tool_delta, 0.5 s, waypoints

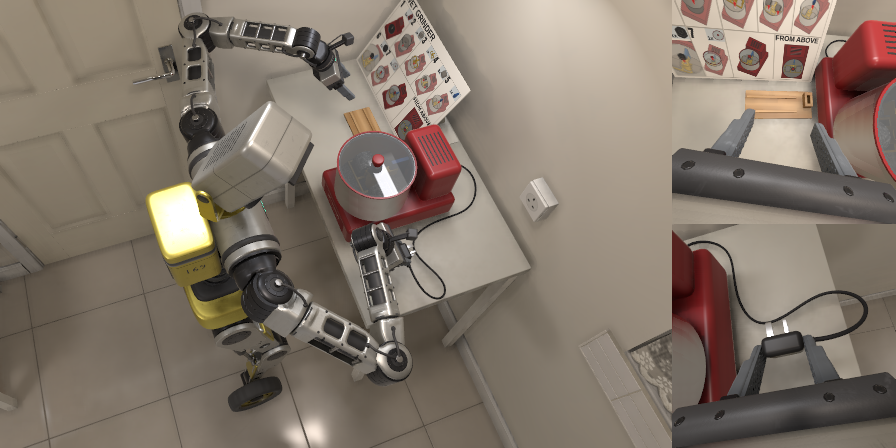R 277 1363 624, 55 81 21, 36 0 -93, 47. L 125 1235 1074, 57 81 9, 16 0 -99, 70. Base. Camera 1491, 7 89 46, 100 -7 0

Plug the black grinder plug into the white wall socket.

R501500502500498500490 L501500503500500500500 B608500500
